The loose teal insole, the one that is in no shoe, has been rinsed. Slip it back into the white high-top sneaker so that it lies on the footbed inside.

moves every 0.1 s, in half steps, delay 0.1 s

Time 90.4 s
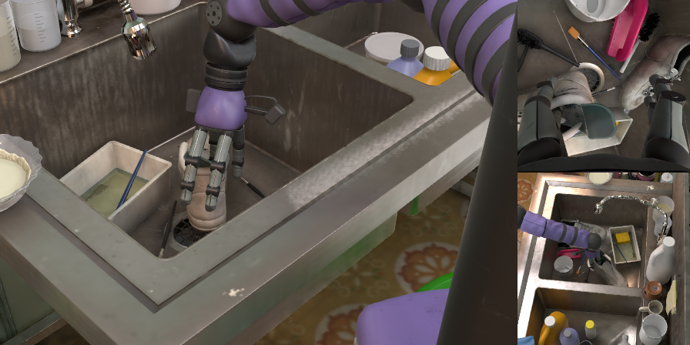C538 R486675466487594469477467409126t519426647i518574647m482574646r482426647e547578434

R498504501
R497500499
hold
hold
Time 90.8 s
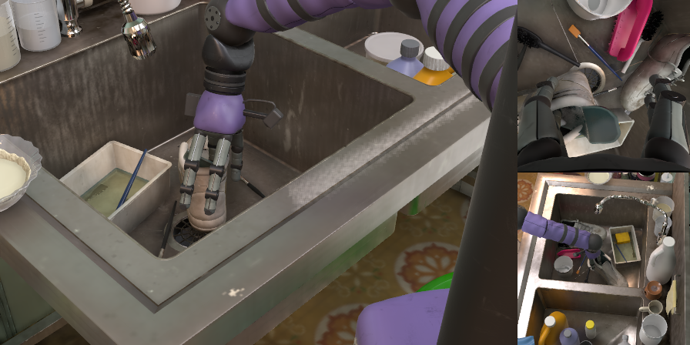C538 R485676466487594469477467408126t519426647i518574647m482574646r482426647e547578434

R501496506
R503492514500502500500
R502484517503502501500
R501474520505500502500
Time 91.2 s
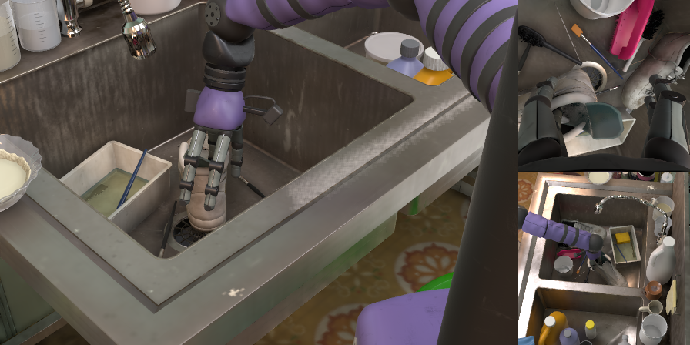C538 R485674468487595470477468408126t519426647i518574647m482574646r482429648e547578434

R500472525507500501500r500497499
R498474526507502501500r500496498
R494476523505506502500r500496498
R492476523503510501500
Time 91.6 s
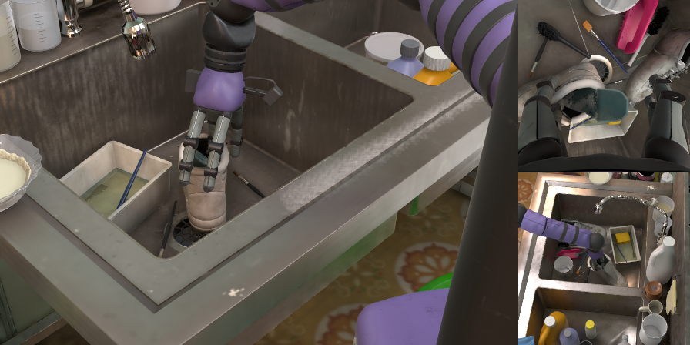C538 R485668474485596475475472407126t519426647i518574647m482574646r482426647e547575433

R487478523501516502500r500499500
R485482519497520504500
R484486517496526505500r500501500
R482494514495532503500r500501500
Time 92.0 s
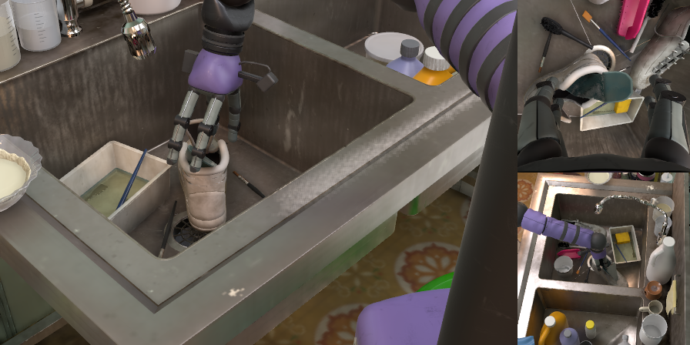C538 R482664478479595477462470413126t519426647i518574647m482574646r482426647e545576433

R483496511495534503500
R484494513493534504500
R485494515493534504500r500499500
R484496513495534503500
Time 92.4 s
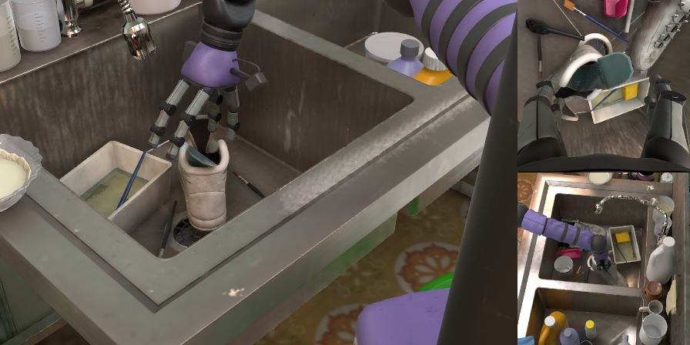C538 R478663481471593478441465427126t519426647i518574647m482574646r482427647e544578433

R483494511495534503500
R483494511494534506500
R484494513493534504500
R484494513495534503500
